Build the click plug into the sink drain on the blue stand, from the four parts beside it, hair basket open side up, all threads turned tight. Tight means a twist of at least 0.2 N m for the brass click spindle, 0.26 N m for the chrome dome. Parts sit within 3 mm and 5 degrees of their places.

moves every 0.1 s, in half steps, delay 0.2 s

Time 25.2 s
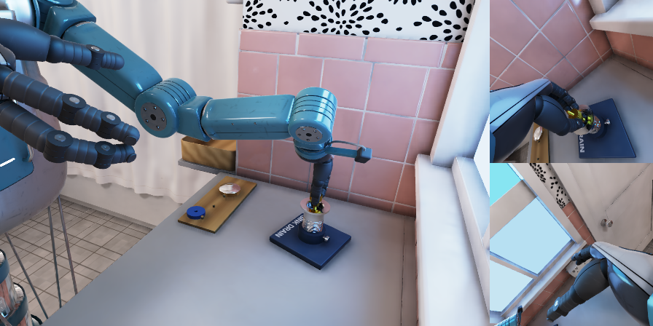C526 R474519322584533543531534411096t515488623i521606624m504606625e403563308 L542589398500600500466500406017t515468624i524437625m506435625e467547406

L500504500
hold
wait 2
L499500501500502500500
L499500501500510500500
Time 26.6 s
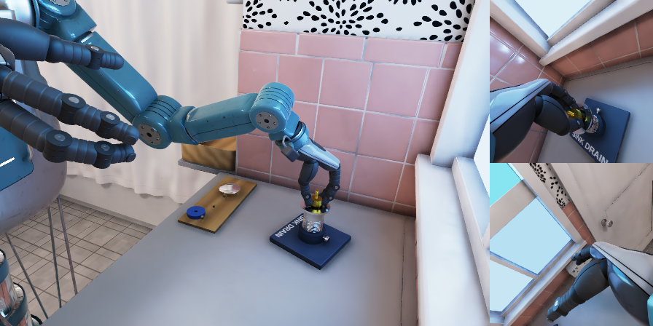C526 R474519322584533543531534412096t515488623i521606624m504606625e403563308 L541591398500600501402500479017t516469624i523437625m506436625e458562428

L500502503499614501500
L501502501497614500500
L501500501497612500500
L501502501499610501500
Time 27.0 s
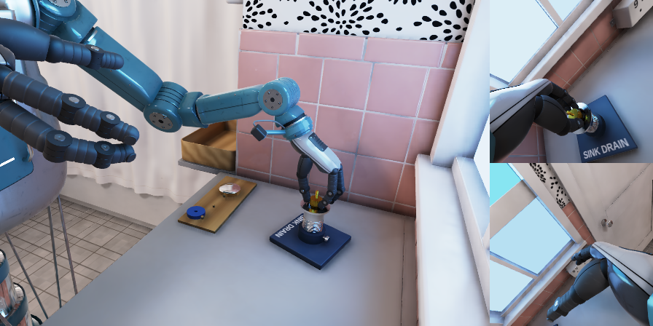C526 R474519322584533543531534411096t515488623i521606624m504606625e403563308 L541591398500600501419499558017t516469624i523437625m506436624e459558444

L501500501499578501500
L500500500497536500500
L500500500
L500500500500500500500
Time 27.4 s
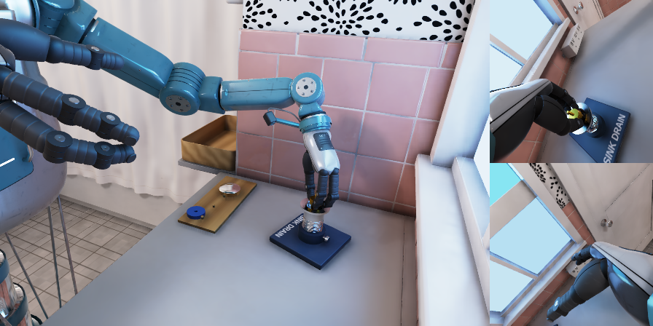C526 R474520322584533543531534411096t515488623i521606624m504606625e403563308 L542591399500600500471500596017t516469625i523437625m506436624e469546442

Lt500484495i499508498
hold
L501500499t500489497i500505499m500504499
L501500499500498500500t500498500i500501500m500501500
L503500497500482500500t500501500i499499500m500499500
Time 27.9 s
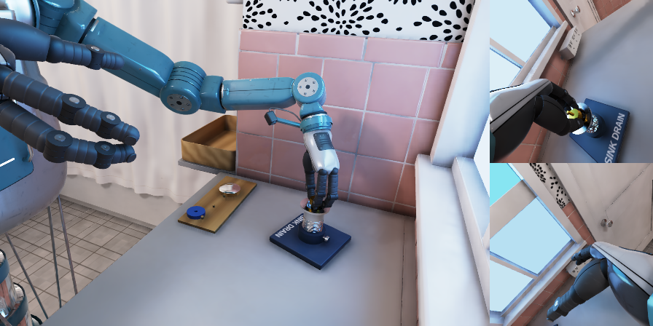C526 R474519322584533543531534411096t515488623i521606624m504606625e403563308 L542591399500600500472500596017t516469624i524437625m506436625e470546441

L503502500500442500500t500501500i499498500m500499500
L500502500500406500500t500501500i499497500m500498500
L499502499500390500500t500501500i500497500m500497500e450556516
L500500497500386500500t501502500
